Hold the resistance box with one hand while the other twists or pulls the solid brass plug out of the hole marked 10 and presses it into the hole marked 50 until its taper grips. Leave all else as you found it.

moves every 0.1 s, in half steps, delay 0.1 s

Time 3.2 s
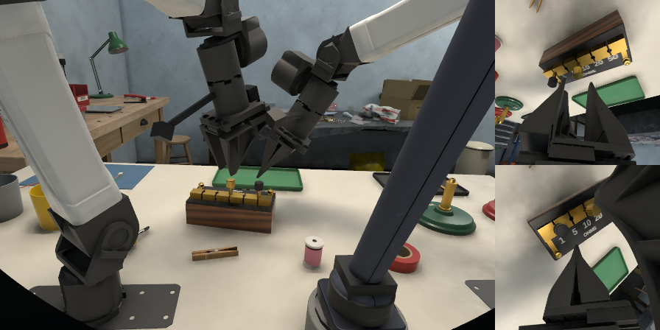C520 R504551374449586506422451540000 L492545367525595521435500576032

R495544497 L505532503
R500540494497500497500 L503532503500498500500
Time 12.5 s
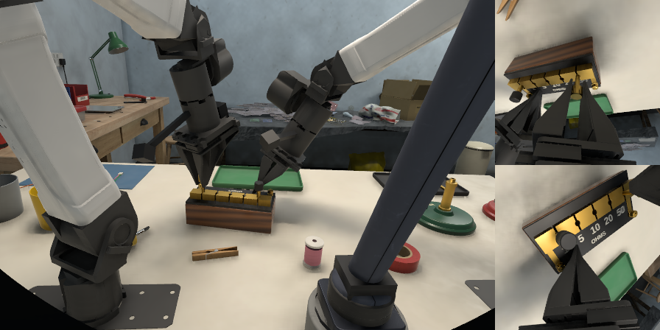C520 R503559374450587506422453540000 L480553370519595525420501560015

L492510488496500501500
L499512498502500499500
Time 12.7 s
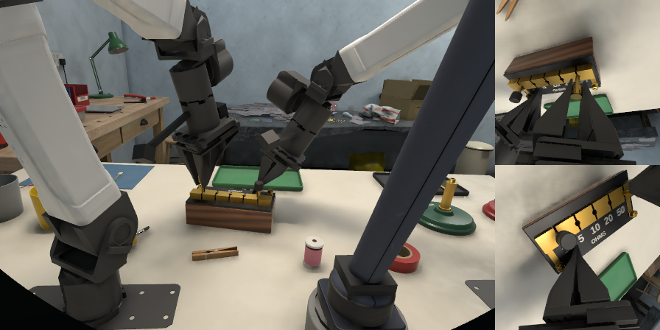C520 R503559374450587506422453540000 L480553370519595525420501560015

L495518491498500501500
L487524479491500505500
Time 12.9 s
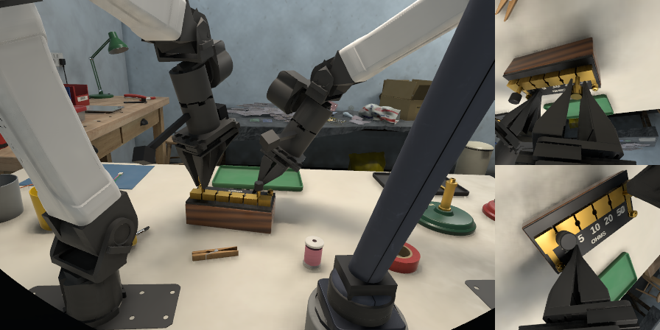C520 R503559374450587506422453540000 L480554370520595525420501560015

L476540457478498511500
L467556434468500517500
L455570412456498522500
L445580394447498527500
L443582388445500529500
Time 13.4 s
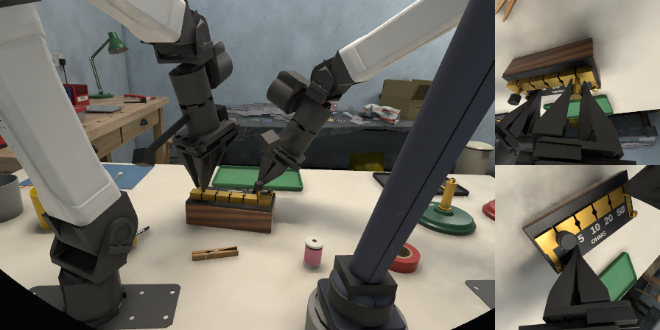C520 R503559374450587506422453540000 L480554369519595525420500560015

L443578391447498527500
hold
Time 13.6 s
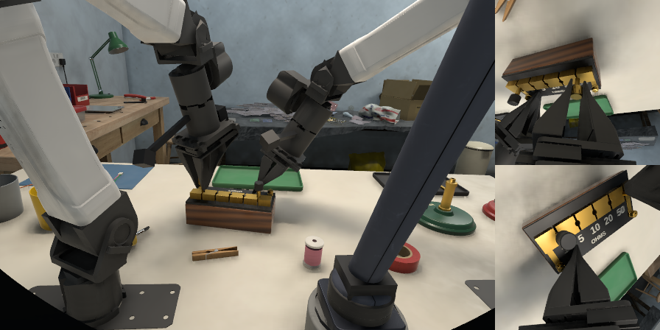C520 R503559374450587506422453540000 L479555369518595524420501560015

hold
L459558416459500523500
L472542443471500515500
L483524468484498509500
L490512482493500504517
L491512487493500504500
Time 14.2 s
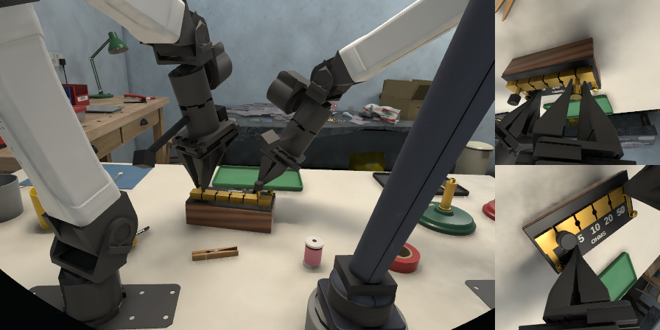C520 R503559374450587506422453540000 L480554370520595526420500560015

L493512485493500504500
hold
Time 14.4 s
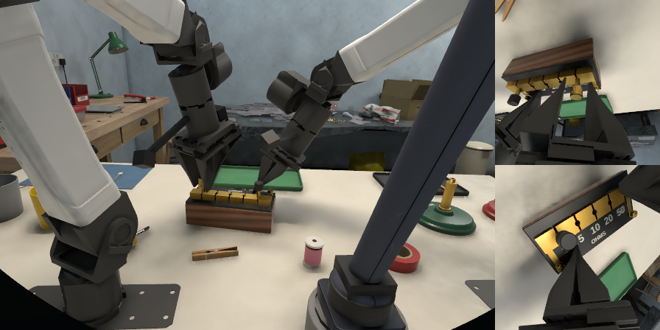C520 R503559374450587506422453540000 L480554370520594526420500560032

R591620458483502446500 L494508487495500504500
R573600466485502455500 L496496495498500501500
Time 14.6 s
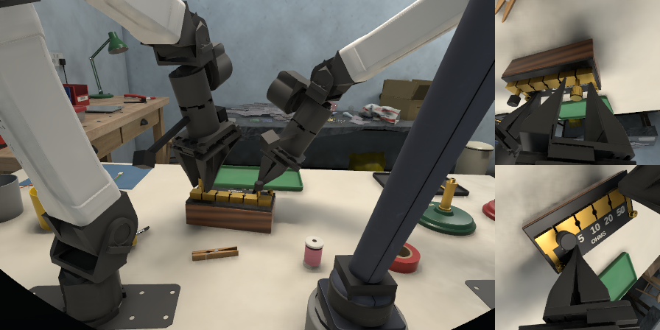C520 R503559374450587506422452540000 L480555370520595526420500560032

R554576474488502465500 L498482501502500499500
R537552481492502478500 L501462502
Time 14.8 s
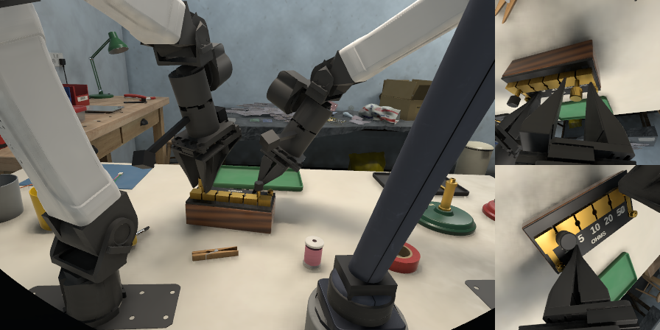C520 R503559374450586506422452540000 L479554370519595526420500560032

R519526489495500488500 L500438500
R508496493498500494500 L491418489
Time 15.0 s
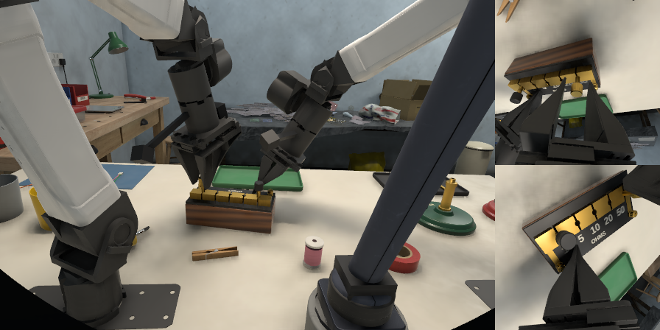C520 R503559374449586506422451540000 L479551369520595526420500560032

R500462497499500498500 L482408476
R506426500500500500500 L470412460
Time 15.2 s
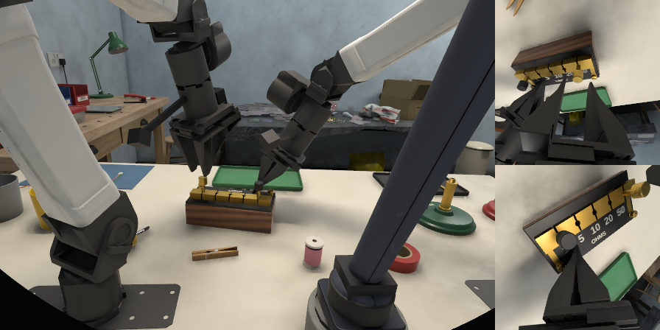C520 R503558374450586505422452541000 L479544369520594526420500560032

R508390503 L462424450
R526372499 L464444452
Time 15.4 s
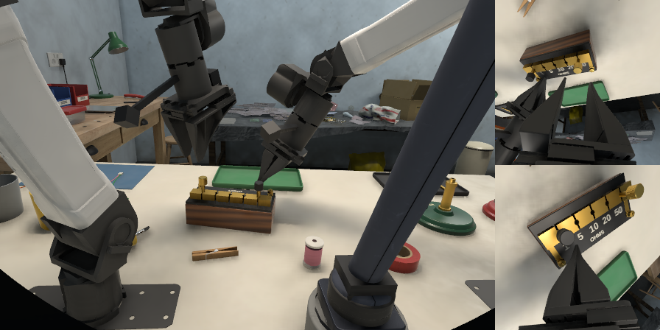C520 R504553374451587504422454541000 L476537365520594527420500560032

R544376496 L473462463
R554406495 L485480476
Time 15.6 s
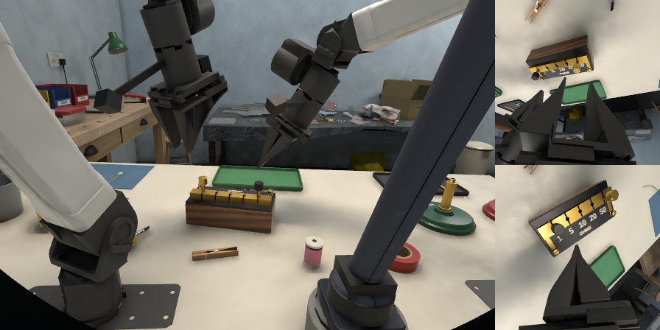C520 R506542374449586505422452540000 L473532361520594526420500560032

R550440494 L492490488
R534468494
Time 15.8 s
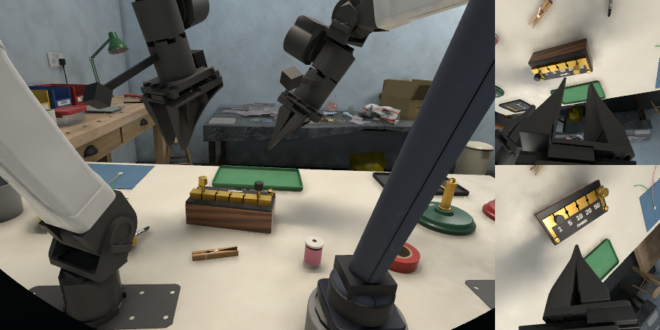C520 R511534373449586506423451540000 L472531359520595526420500560032

hold
hold
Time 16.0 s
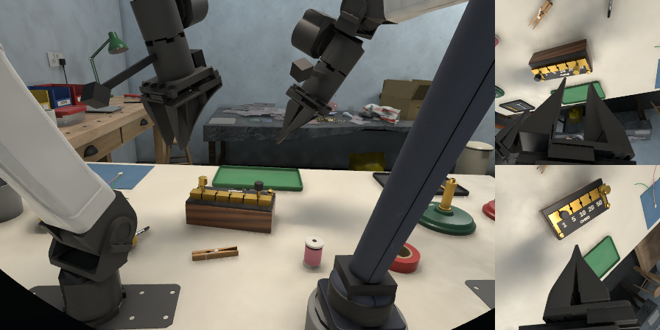C520 R513532373450586505422452541000 L471531359520595526420500560032

hold
hold
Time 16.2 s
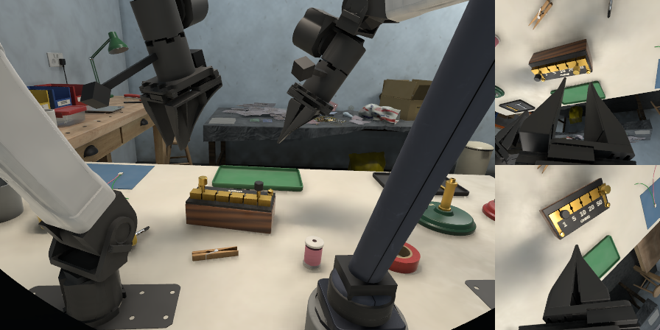C520 R514532373450586505422452541000 L471531359520595526420500560032

hold
hold
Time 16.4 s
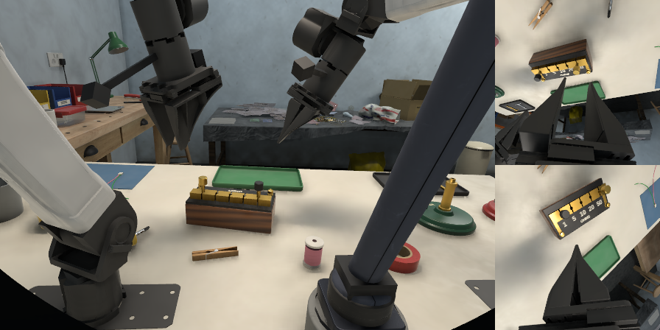C520 R514532373450586505422452541000 L471531359520595526420500560032

hold
hold
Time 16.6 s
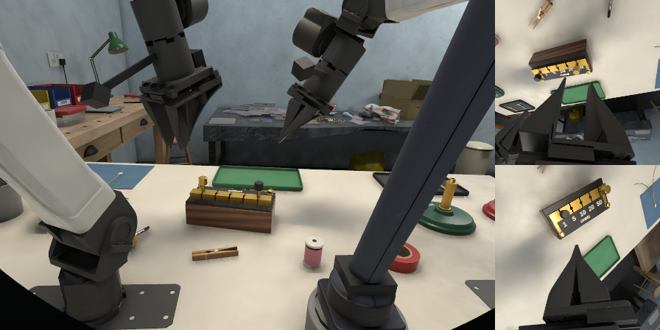C520 R514532373450586505422452541000 L471531359520595526420500560032

hold
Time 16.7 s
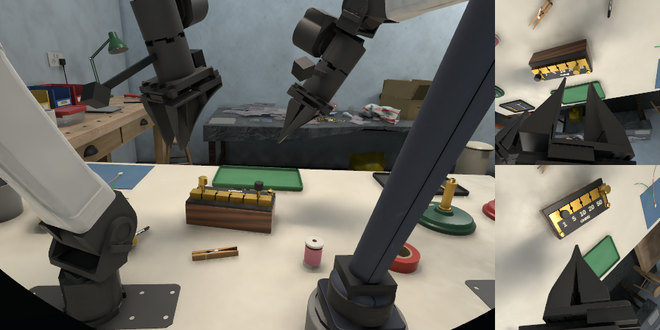C520 R514532373450586505422452541000 L471531359520595526420500560032

hold
hold
hold
hold
hold
hold
hold
hold
hold
hold
hold
hold
hold
hold
hold
hold
hold
hold
hold
hold
hold
hold
hold
hold
hold
hold
hold
hold
hold
hold
hold
hold
hold
hold
hold
hold
hold
hold
hold
hold
hold
hold
L500496500502500499500
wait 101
done
